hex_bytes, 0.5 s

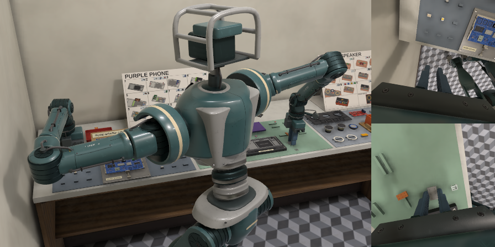R 491 936 1554, 0 100 0, 17 0 -98, 22. L -404 797 1178, 1 100 -1, 96 0 27, 18. Base. Camera 953, 0 48 88, 100 -1 0

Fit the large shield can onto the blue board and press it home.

629718685800800800D42800800800800800800D56800800800
